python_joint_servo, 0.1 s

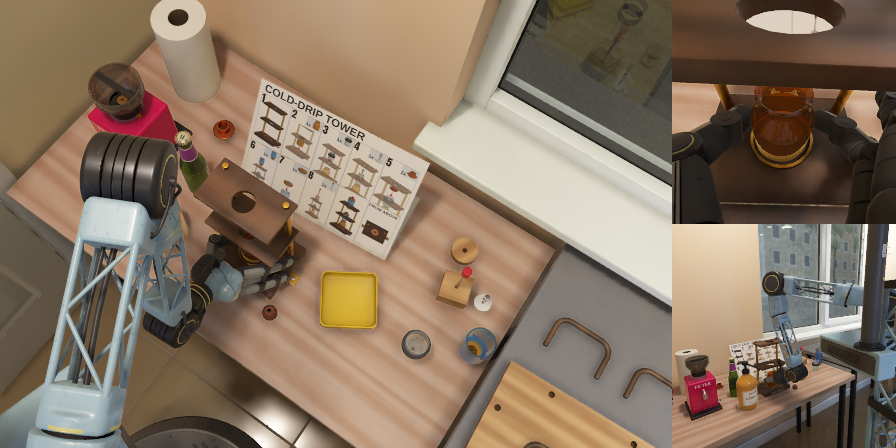R joints -42 72 1 127 25 -82 98, 573 330 73, 87 24 -43, 27 -96 0, 58, tips 0 -43 176, 30 98 175, 0 38 178, -30 98 175. Torso joints 715. Base. Camera 364 -162 1505, 26 27 -93, 77 -64 3
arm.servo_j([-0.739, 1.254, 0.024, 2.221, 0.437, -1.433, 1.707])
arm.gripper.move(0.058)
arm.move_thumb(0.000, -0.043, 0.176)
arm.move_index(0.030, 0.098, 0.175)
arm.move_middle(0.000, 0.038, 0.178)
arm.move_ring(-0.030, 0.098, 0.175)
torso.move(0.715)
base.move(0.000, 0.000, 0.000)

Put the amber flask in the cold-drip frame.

arm.servo_j([-0.738, 1.252, 0.023, 2.221, 0.436, -1.431, 1.707])
arm.gripper.move(0.044)
arm.move_thumb(0.000, -0.040, 0.175)
arm.move_middle(0.000, 0.033, 0.177)
